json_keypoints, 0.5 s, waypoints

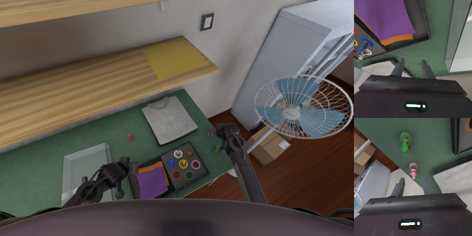R 532 -221 106, 47 0 -88, -1 100 0, 44. L 344 222 131, 47 -1 -88, 1 100 0, 45. Base. Head 0 54. Camera 127 1 822, 58 0 -82, 0 -100 0
{"right": {"points": [475.8, -221.1, 211.6, 532.5, -253.0, 105.8, 531.7, -188.5, 105.5]}, "left": {"points": [287.4, 223.3, 237.3, 343.9, 255.1, 131.1, 343.3, 189.8, 131.3]}, "base": [0.0, 0.0, 0.000], "head": [0.002, 0.950]}

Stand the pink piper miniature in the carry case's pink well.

{"right": {"points": [482.3, -217.2, 207.6, 539.7, -248.3, 101.9, 538.2, -183.9, 101.8]}, "left": {"points": [270.6, 297.6, 242.1, 312.8, 347.2, 136.1, 334.5, 285.7, 136.1]}, "base": [-0.1, -0.1, 0.000], "head": [0.004, 0.951]}
